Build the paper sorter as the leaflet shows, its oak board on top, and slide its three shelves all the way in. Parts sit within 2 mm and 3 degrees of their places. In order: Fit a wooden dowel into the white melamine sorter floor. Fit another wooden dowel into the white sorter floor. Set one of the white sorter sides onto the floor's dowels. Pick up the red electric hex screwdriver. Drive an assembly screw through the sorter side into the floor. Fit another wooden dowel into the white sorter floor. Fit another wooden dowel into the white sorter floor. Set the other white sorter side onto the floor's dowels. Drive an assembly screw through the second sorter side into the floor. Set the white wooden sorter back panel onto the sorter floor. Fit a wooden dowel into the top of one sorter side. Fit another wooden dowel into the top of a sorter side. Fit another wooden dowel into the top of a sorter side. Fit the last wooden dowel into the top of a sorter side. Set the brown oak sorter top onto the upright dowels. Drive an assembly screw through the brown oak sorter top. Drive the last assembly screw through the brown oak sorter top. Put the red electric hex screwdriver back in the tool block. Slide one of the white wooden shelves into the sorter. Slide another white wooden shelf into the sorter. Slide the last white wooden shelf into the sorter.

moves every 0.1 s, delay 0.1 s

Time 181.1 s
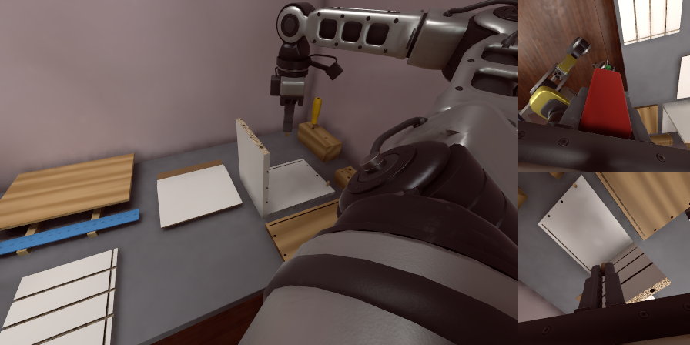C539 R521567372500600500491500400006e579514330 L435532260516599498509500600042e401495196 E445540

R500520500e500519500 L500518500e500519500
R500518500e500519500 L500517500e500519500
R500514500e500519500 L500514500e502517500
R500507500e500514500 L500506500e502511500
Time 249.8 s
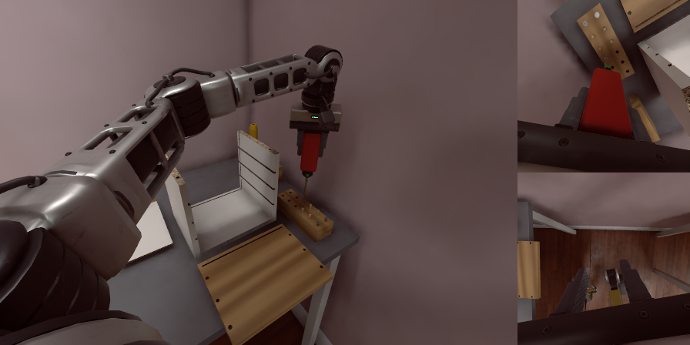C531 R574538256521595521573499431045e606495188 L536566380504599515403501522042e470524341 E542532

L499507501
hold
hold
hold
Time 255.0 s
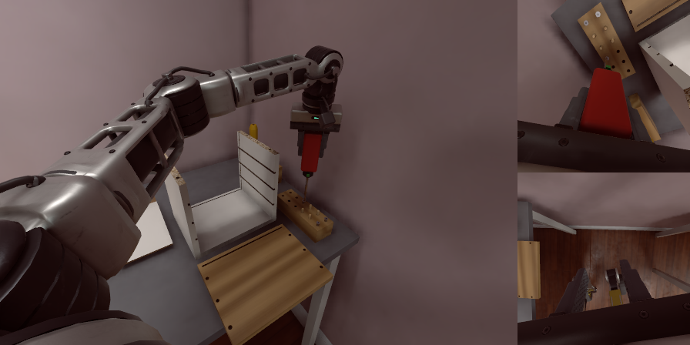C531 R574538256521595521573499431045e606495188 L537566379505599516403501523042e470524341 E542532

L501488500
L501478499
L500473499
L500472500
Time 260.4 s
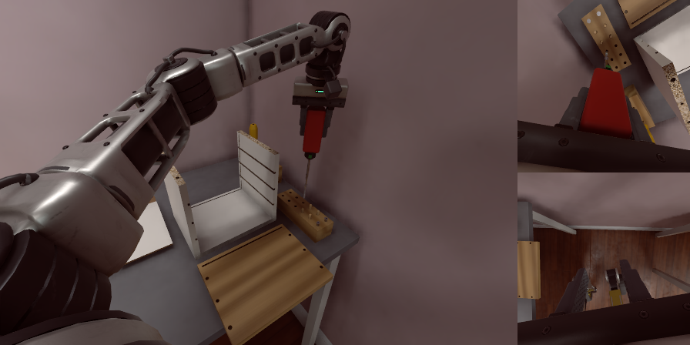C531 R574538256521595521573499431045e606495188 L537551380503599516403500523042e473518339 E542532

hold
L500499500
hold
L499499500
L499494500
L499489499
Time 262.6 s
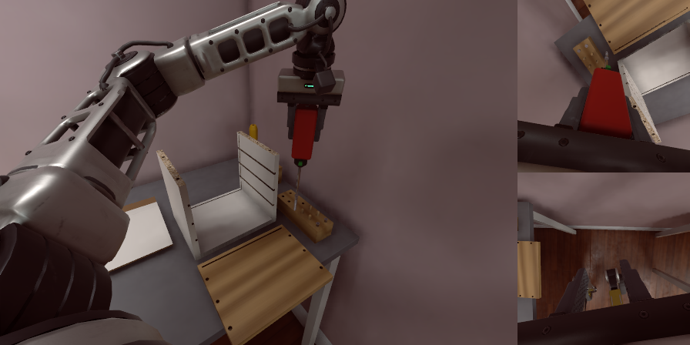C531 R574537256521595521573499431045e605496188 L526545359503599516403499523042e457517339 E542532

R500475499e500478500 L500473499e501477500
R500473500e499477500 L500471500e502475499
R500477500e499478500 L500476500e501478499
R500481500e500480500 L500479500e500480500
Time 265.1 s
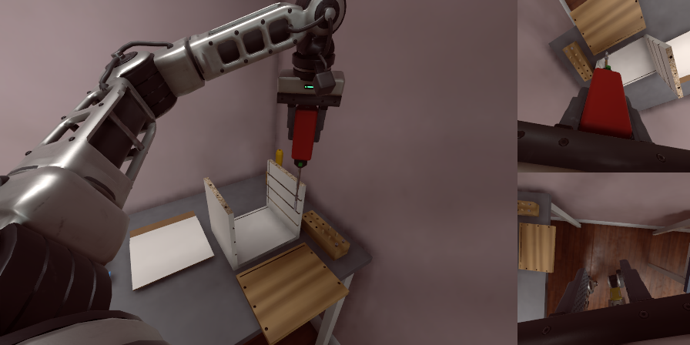C531 R574538256521595521573499431045e607495189 L526546359503599516403499523042e461516342 E542532

B438498531
B441499529
B448499526
B458499521
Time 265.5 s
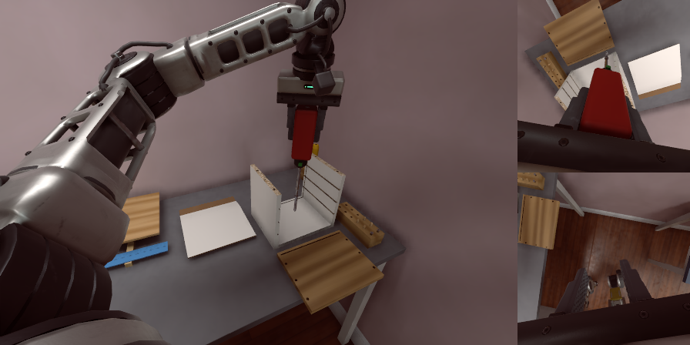C531 R574538256521595521573499431045e608495189 L526546359503599516403500523042e461516342 E542532

B470499516
L503500501 B484500509
B497500505
B507500511
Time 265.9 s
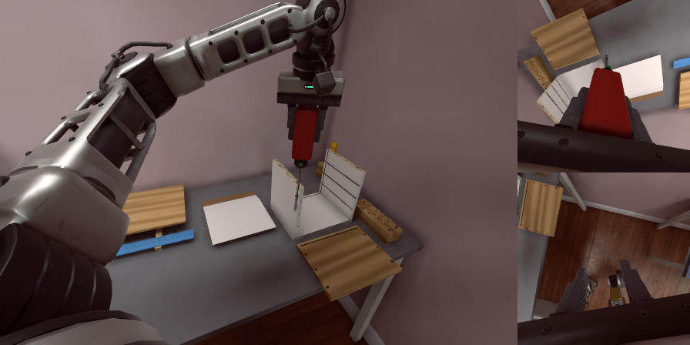C531 R574538256522595521573499431045e606495188 L526545359504599516403500523042e458516340 E542532

L501500501 B515500524
L499499501 B521501539
L498499501 B527501551
R499500502 B532502560
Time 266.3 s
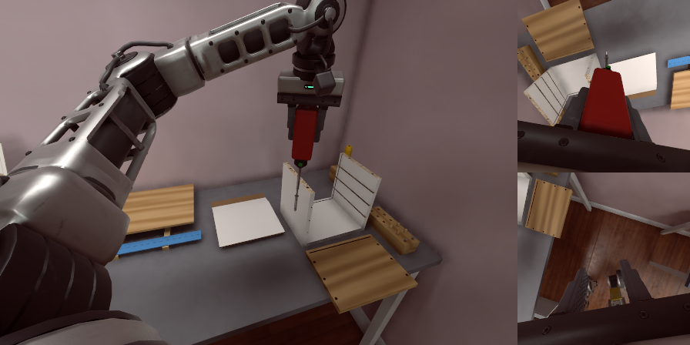C531 R574538256521595521573499431045e604495185 L526546359503599516403499523042e459516339 E542532

B537502567
B539503572
L499499501 B540503575
L498499500500499500500 B540503574
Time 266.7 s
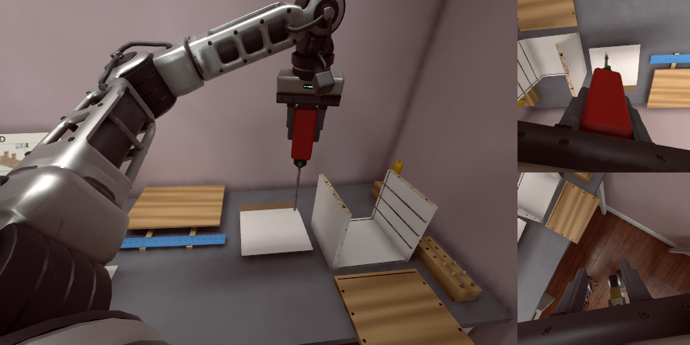C531 R574538257521595521573499431045e603495183 L526546359503599516403499523042e459516339 E542532

B538502570
L500499499500500500500 B535502564
B530502556
L500498499 B524501545
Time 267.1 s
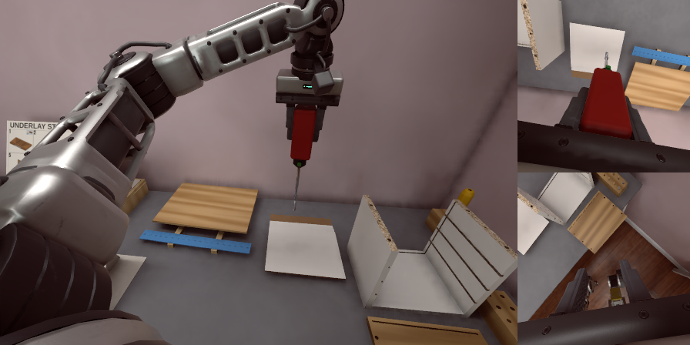C531 R574538257521595521573499431045e603495184 L525546359503599516402500522042e458516339 E542532

B517501532
R500500498 L501498498 B510500518
hold
R500500498 L501498499
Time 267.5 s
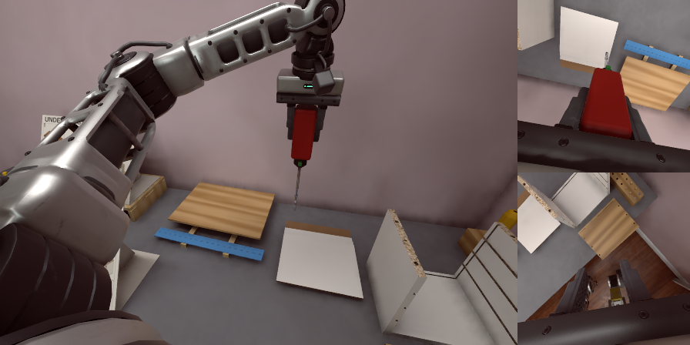C531 R574538257521595521573499431045e605495187 L526546359503599516402500522042e457516339 E542532

R500499498
hold
hold
hold
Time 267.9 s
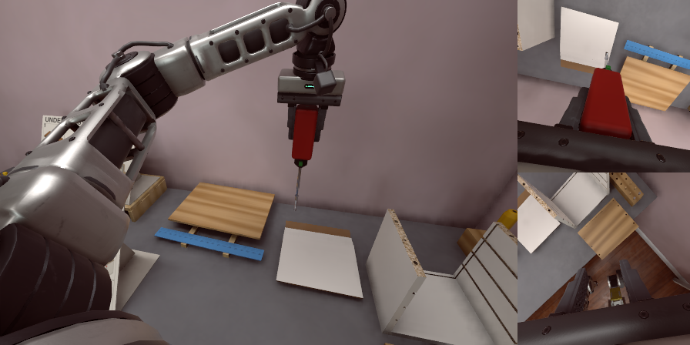C531 R574538256521595521573499431045e606495188 L526546359503599516402500522042e457516339 E542532

R500500499 L500499499
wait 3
E487501
E461504
E427508
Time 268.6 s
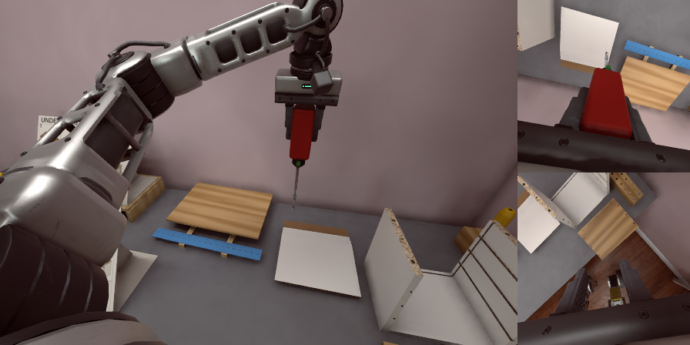C531 R573538258521595522574499433045e607495190 L523546359503599516402500520042e455516338 E541532

E395512
E374515
E367516
E375515
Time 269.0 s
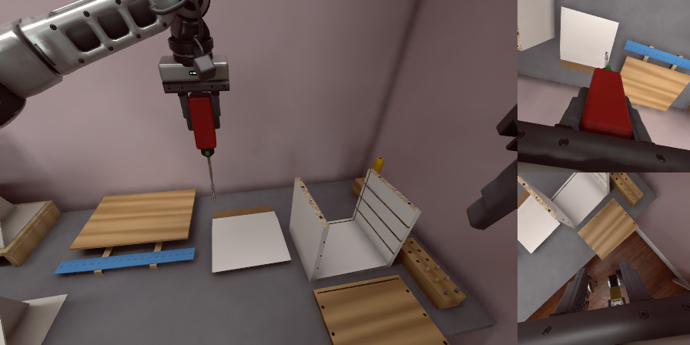C534 R553536287510595528596499471045e612494240 L464545357496599516403500476042e412515308 E516535

E398512
E433507
hold
hold
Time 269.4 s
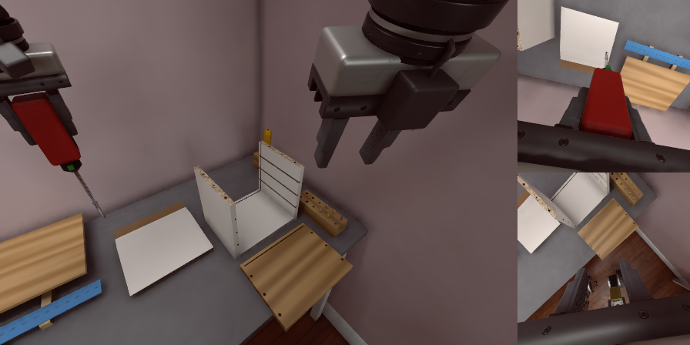C537 R525535304497595530599499513045e598493284 L415543332490599513421500439042e387514266 E492538

hold
hold
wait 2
R500500499499501501500 L504498498
R499501498498503502500 L510497496e501495499
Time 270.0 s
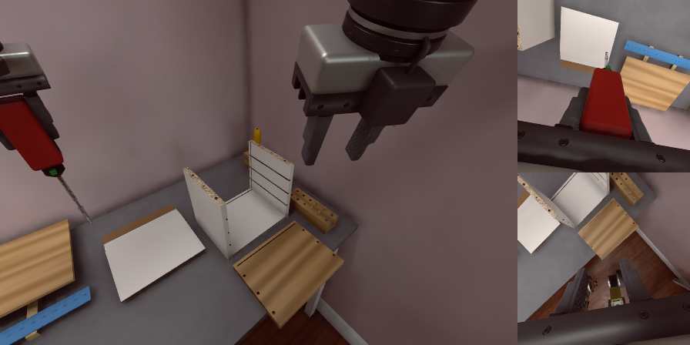C537 R523535304496595530599499515045e596493287 L412543329489599512423500436042e386514263 E490538

R498503497497506505500 L520495493e503489499
R496505496495508507500 L529493490e506488502
R494508497493511509500 L538491486e508485503
R492511499492513510500 L544490484e511481504
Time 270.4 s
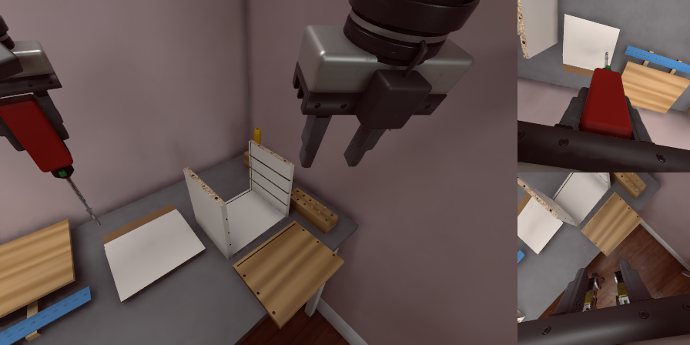C537 R522537303492596526600506507045e597494287 L420542326489599513423500436042e387510263 E490538

R491512499492513511500 L547490483e514482508
R491511500492513510500 L547490483e516485511
R491511501492514510500 L547490483e518486512
R491511501491514510500 L546490483e520486512
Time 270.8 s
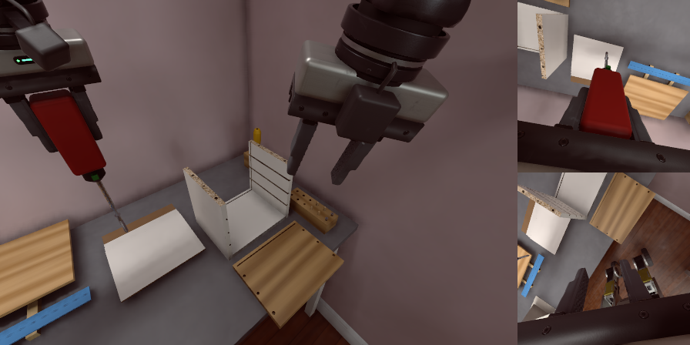C537 R518541303482597517597521486045e599497288 L440538319489599513423499436042e393503266 E490538

R491510501491514509500 L546490483e522485512
R491509502491514509500 L546490483e524485512
R491510502491514509500 L540491485e523486511
R491510502491514508500 L533493488500501499500e520489508
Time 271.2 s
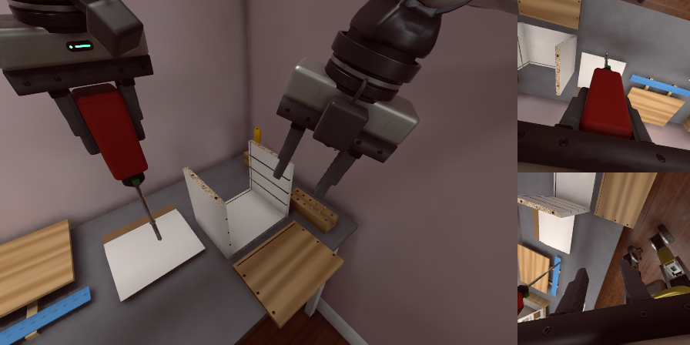C537 R514546304471595509588531463045e601501289 L459534311489599512423499436042e403496272 E490538

R491510502490514508500 L523495492
R491510503490514508500 L513496495
R491509503490514508500 L506497498
R491509503490514507500
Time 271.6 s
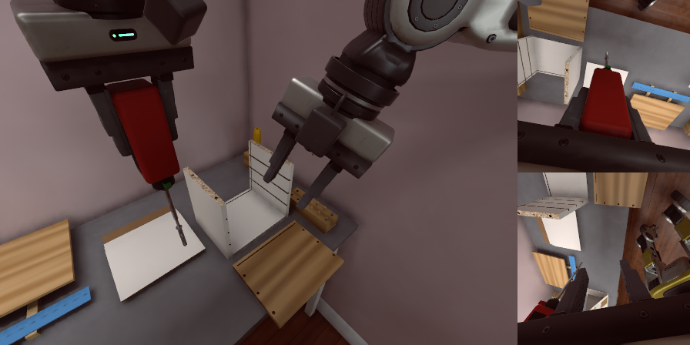C537 R510550305460592503573534441045e602505290 L470532307490599513422500437042e410493274 E490538

R491509504490514507500
R492509504490514507500
R492510504490514507500e502505500
R492509504490514506500
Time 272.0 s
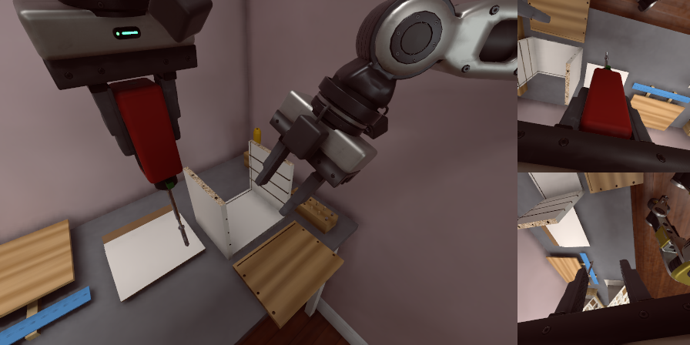C537 R506554307451587499555530422045e603509291 L470532307490599513422500437042e410493274 E490538

R492509505489514506500
R492509505489514506500
R492509505489514506500
R492509505489514506500
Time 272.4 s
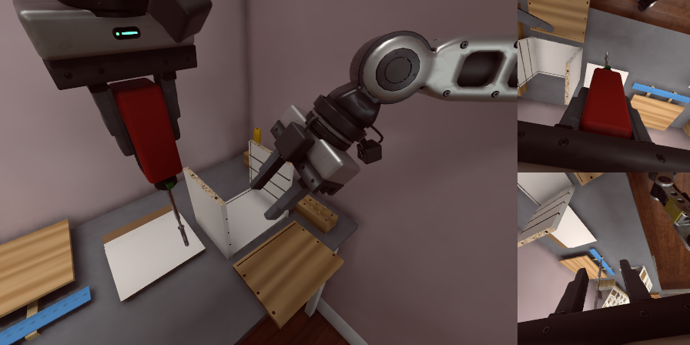C537 R502558309442582497534521408045e604512292 L470532307490599513422500437042e410493274 E490538

R493510506489514506500
R493510506489514506500
R493509505488514506500
R493509505488514506500
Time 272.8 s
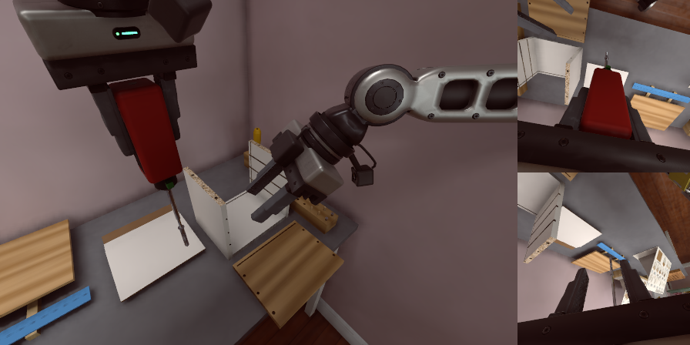C537 R499563311434575497513507401045e604515293 L470532307490599513422500437042e410493274 E490538

R494510506488514506500e500504501
R494510507488513506500
R494510506488513505500
R494510506488514505500
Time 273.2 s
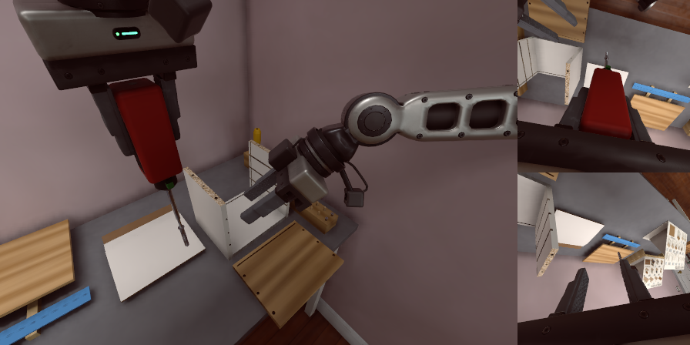C537 R496567314427568498492489401045e604518293 L470532307490599513422500437042e410493274 E490538

R494510506488514506500
R494510506488513506500
R495511507488513506500
R495511507488513506500
